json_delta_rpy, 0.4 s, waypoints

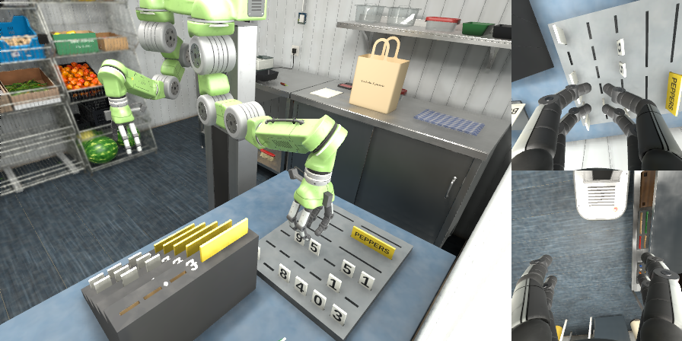R 314 -48 162, 0 0 -100, 0 100 0, 126, tips 18 -74 147, 18 74 147, -18 74 147, -18 -74 147. L 118 684 163, 1 0 -100, -99 12 -1, 16, tips 18 16 147, 18 -16 147, -18 -16 147, -18 17 147. Base. Camera 594 1031 678, -55 -65 -52, -78 63 4

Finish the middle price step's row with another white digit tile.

{"right": {"position": {"x": -0.2, "y": 0.0, "z": 0.2}}, "left": {"position": {"x": -71.8, "y": -9.9, "z": -75.4}, "rotation": {"roll": 0.0, "pitch": 0.5, "yaw": 12.8}, "thumb": {"thumb_x": 0.0, "thumb_y": -0.7, "thumb_z": -0.8}, "index": {"index_x": 0.0, "index_y": 0.3, "index_z": 0.2}, "middle": {"middle_x": 0.0, "middle_y": 0.1, "middle_z": 0.0}, "ring": {"ring_x": 0.0, "ring_y": -0.3, "ring_z": -0.1}}, "base": {"forward": 0.2, "left": 0.0, "turn_left": 0.0}}
